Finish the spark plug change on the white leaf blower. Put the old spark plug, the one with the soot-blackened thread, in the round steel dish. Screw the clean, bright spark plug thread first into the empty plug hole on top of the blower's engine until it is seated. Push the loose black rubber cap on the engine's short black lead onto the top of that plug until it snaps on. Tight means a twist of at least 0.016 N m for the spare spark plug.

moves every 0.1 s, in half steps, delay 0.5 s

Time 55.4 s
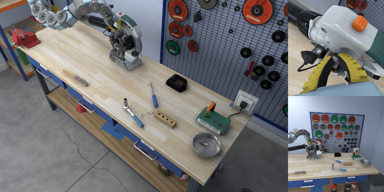C547 R452717617533588534584456533015e379676576

R500500500478444479500
hold
hold
hold
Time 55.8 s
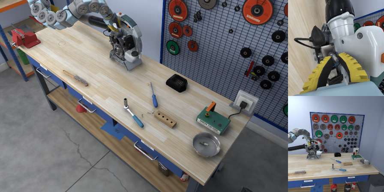C547 R451718617533588533524458588015e379677576

R500500500516540516485
R500500500530582530500
R500500500536596535500
R500500500536596537500e500498500
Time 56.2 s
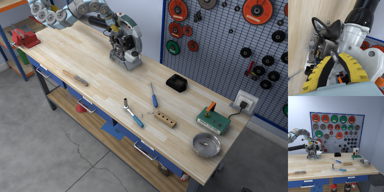C547 R451718617533589533498466594015e379676576

R500502500538596537500
R500502500538598537500
R500502500538598537500e498500500
R500500500538596537500
